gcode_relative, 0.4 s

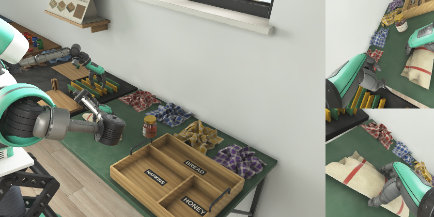R 496 32 26, 1 -1 -100, 100 -4 1, 84, tips 16 -8 123, 21 102 125, 4 80 126, -13 77 122, -28 100 105. L 577 180 151, 0 0 -100, -71 70 0, 15, tips 16 -26 125, 15 -68 125, 6 -44 74, -10 -40 66, -22 -39 60. Base. Camera -212 -1034 888, 62 58 -52, 70 -71 5

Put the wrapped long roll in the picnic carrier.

T1 G91 G1 X0.0 Y0.0 Z0.0 A0.0 B0.0 C0.0 S70.1
T1 M100 (thumb) -0.3 -1.1 0.2
T1 M100 (middle) -0.3 -1.8 -0.4
T1 M100 (ring) -0.1 -1.2 0.0
T1 M100 (little) 0.0 -1.1 -0.1
